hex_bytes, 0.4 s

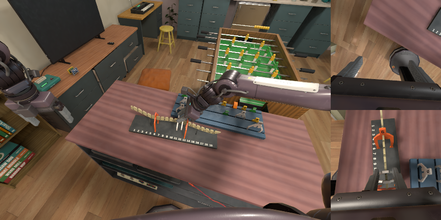R 70 535 404, -52 85 12, 22 0 98, 32. L -410 411 294, 0 100 0, 99 0 11, 110. Base. Head -7 50. Camera 677, 0 77 64, 100 0 0

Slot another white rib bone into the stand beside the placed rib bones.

83F7FA7607E47FF830B56800800800800800800000800800800800800
